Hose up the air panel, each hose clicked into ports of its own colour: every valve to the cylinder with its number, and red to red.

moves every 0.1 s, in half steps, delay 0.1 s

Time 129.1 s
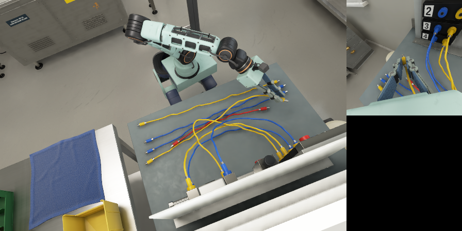C562 R563697356566564461449501414013e436643417

R477468471499538502500e544466567
R479472461499538502500e552472553
R481476451500538500500
R487486432500538500500
R494496420500536500500
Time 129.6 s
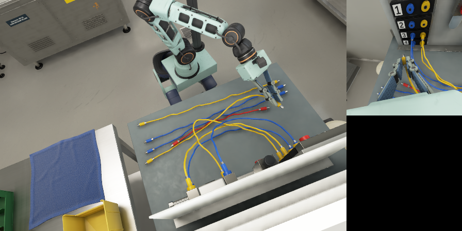C562 R557689346548565441422501438013e449634433

R499502424500530500500
R500500435497522501500
R503498439497518501500e634506548
R506498442498516499500e614514523
R504504443498512499500
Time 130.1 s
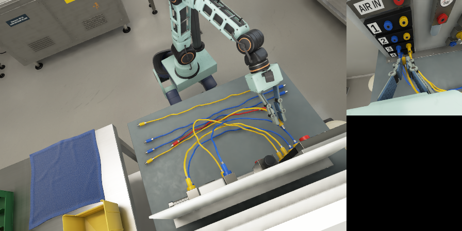C562 R557689327530565430408500460013e482632445

R508500458498506499500
R507500473
R503500486
hold
R501498503
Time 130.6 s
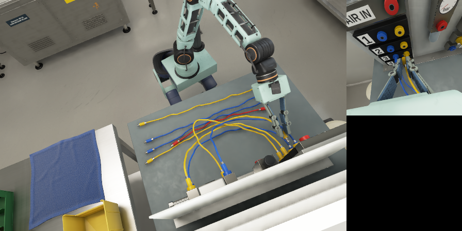C562 R558690316526565428406500466013e496635443

hold
R500496496
R495490481500502500500
R492488471
R497492471
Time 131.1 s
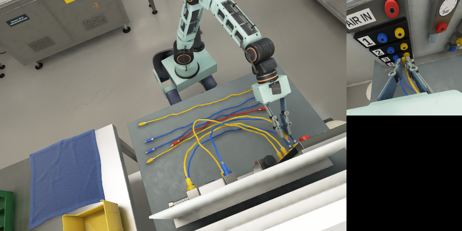C562 R558688315526564428406500467013e496635442

R505498478
R507500483
R503500486
R503498486498500499500
R503498486
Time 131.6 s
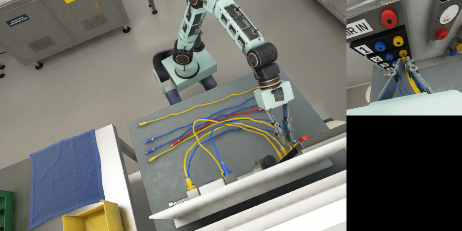C562 R558687309525564428406500467013e500637438

R506498481496500498500
R507498477494500498500
R509498473
R508498469493502497500
R510498465
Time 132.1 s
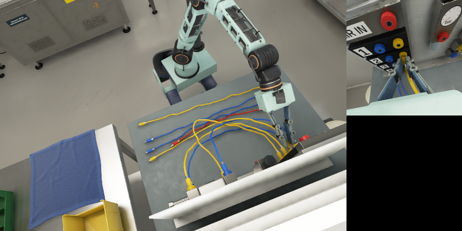C562 R559687307525565428406500467013e502638436

R509498463490500498500
R508498464
hold
hold
R504498480494502498500
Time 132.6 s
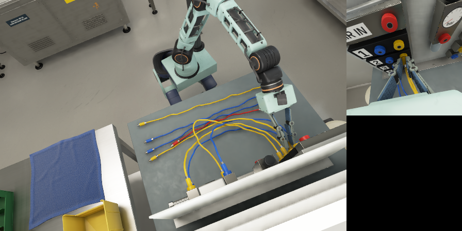C562 R559688306525564428406500467013e503639435

R502498490496502498500
R501498498498500499500
R498498504500500500500
R498498504
hold
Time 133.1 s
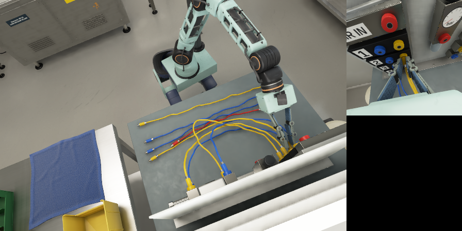C562 R559688306525564428406500467013e502638435

hold
R499498502
hold
hold
hold
R500500500
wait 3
R500500500500500500511
hold
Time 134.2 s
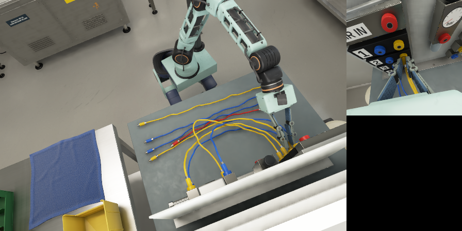C562 R559688306525564428406500467013e502638435

hold
hold
R498496506
R493488523
R484478545
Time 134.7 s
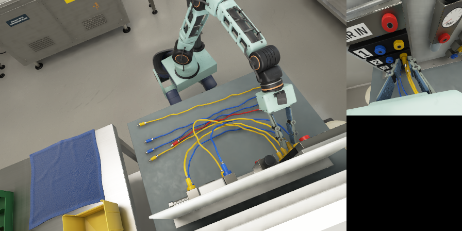C562 R559687307525564428406500467024e502638436

R473478567502504501500
R465482581504508502500
R461490586506510502500e386476514
R456494586507512503500e358484479
R443494581508518501500
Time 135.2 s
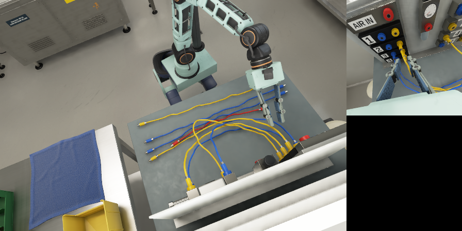C562 R551682327521566428404500472024e482632444

R429494579506522500500
R410498561506528502500
R397504536507532503500e432512492
R393512508510534502500e454508496
R391518486511534500500e473504502
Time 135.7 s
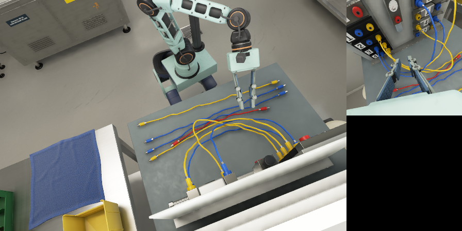C562 R528682343504571429400501494024e451633437

R391520471508534501500e486502507
R395520466508534501500e495502507
R395520466508534501500e502500505
R394520463506532500500e506498507
R396520464505532498500e510496506
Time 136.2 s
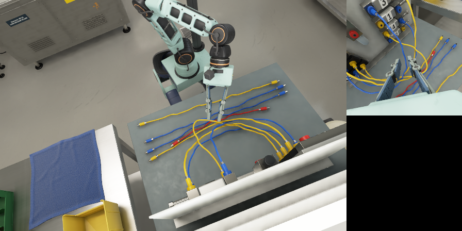C562 R499688334483576437403500526024e446634438

R400522466507532499500e519494501
R399526467507532499500e529494499
R401530466505532498500e540492497
R399534467505534498500e538494485
R403534469505534498500e502504462
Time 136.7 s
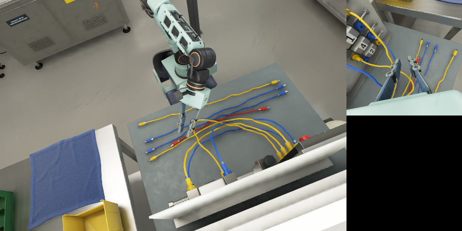C562 R470695324467580450416500554024e452633438

R404542470504534495500e467516443
R406550470504532495500e453524435
R410554472504532495500e454528438
R420554474503530497500
R435550480503524499500
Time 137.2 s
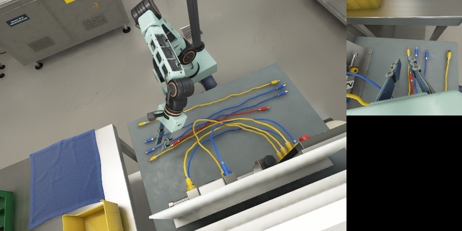C562 R445707316458584466437500578024e445637424

R450546484503520499500
R464540488501514498500
R480534490500508500500
R491522496
R499508497499502502500
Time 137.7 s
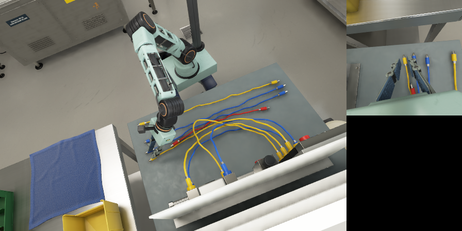C562 R434718313455585474449499586024e438644413

hold
hold
R500506500496500505500
R501514498492500510500
R501520498489500517500
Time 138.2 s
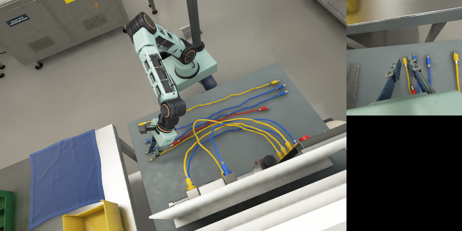C562 R434720312452583472449500586024e439644413

R501524498486500523500
R501526498486500523500
R501528498488500519500
R503530499490500515500
R503528499493500512500
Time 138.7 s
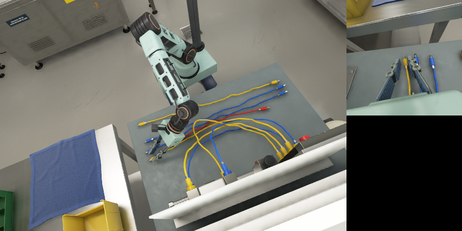C562 R434727312437569463450500586024e443643411

R500520500
R500514500498500504500
R500508500
hold
hold
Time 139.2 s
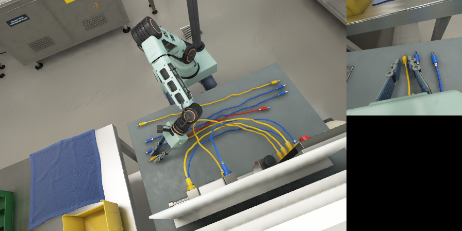C562 R434731312434564461450500586024e444645407

R500500500500500500475
hold
hold
hold
hold
hold
